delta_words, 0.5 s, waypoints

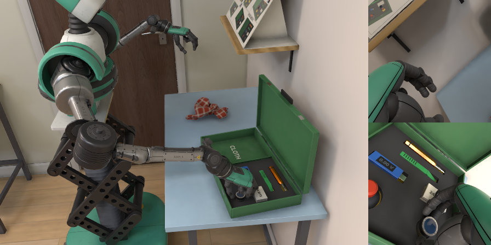R 128 816 803, -1 100 0, 98 1 17, 34, tips 15 23 124, 24 71 125, 6 72 125, -10 41 60, -22 40 54. L -15 590 1560, 38 92 -8, -90 38 19, 36, tips 15 -22 124, 24 -73 125, 6 -72 125, -10 -40 66, -21 -39 60. Base. Camera 855, -4 54 84, 100 7 0

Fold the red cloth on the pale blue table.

R left 2 up 46 away 6 ccw 3 close 5t500502500i500499500m501498500r500500506l500499505 L right 0 open 1t500500500i500500500m500500500r500500499l500500500 B500500500
